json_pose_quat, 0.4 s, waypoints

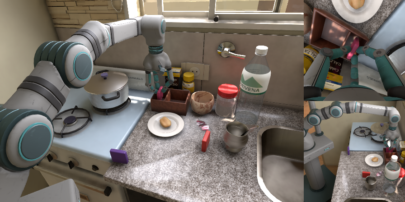R 574 501 99, -1 0 -100, -74 67 0, 18, tips 0 -21 179, 14 9 178, -16 10 178. Camera 267 -251 608, 27 77 -58, 92 -39 -9
{"arm": {"position": [0.574, 0.501, 0.099], "rotation": [0.002, 0.406, -0.914, -0.001], "gripper": 0.018, "thumb": [0.000, -0.021, 0.179], "index": [0.014, 0.009, 0.178], "middle": [-0.016, 0.010, 0.178]}}

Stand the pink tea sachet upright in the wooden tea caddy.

{"arm": {"position": [0.574, 0.502, 0.078], "rotation": [0.000, 0.404, -0.915, 0.002], "gripper": 0.004, "thumb": [0.000, -0.018, 0.177], "index": [0.014, 0.006, 0.177], "middle": [-0.014, 0.008, 0.177]}}
